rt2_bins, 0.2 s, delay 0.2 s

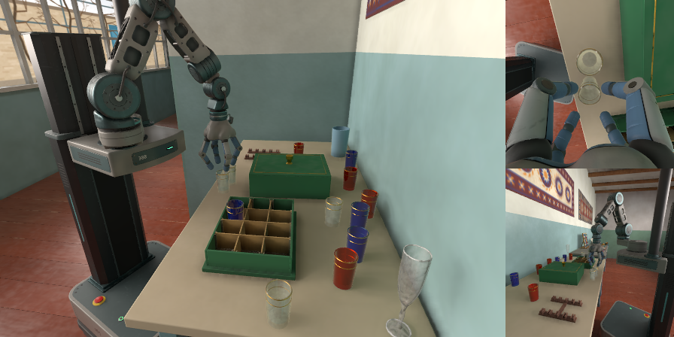R 312 202 113, 0 0 -100, 87 -50 0, 62, tips 0 -40 158, 40 0 157, 0 41 157, -40 0 157. Base. Camera 933 -508 481, -52 76 -39, 83 56 -2

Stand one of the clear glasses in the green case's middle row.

0 127 129 121 128 128 128 156 128 128 128 128 128 128 128 128 128 128 128 128 128 128 128
